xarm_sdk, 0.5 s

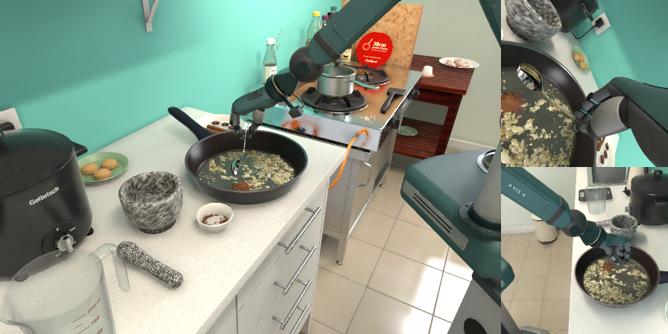R 395 469 113, 28 2 -96, 33 94 12, 0, tips 15 41 124, 24 53 125, 6 54 125. Camera -420 647 530, 83 -19 -53, -23 -97 0
arm.set_servo_cartesian([395.2, 469.4, 112.8, 173.1, 14.7, 159.1])
arm.set_gripper_position(0)
arm.move_thumb(15.4, 41.4, 124.5)
arm.move_index(24.3, 53.3, 124.7)
arm.move_middle(6.2, 54.1, 125.3)

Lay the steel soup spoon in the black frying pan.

arm.set_servo_cartesian([398.5, 456.3, 96.7, 182.9, 2.5, 145.7])
arm.move_thumb(19.3, 63.5, 115.3)
arm.move_index(21.2, 42.2, 119.6)
arm.move_middle(5.3, 44.3, 120.7)
